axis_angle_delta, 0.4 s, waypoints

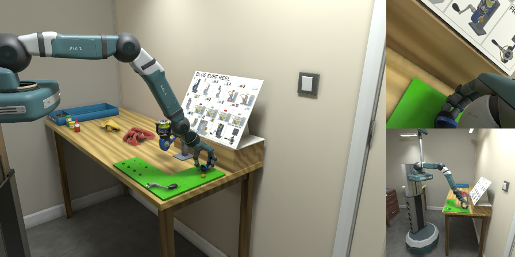R 683 180 836, 0 0 -100, 97 25 0, 31, tips 16 23 124, 24 68 125, 7 69 126. Base. Camera 419 -990 1391, 17 94 -30, 98 -18 0

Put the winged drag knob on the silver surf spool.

position: -2.3 2.3 7.0; rotation: 0.01 -0.07 1.00 2.7; gripper: 1.6; thumb: 0.1 1.1 -0.2; index: -0.1 -0.5 -0.1; middle: 0.0 -0.6 -0.2
base: 0.0 0.0 0.0
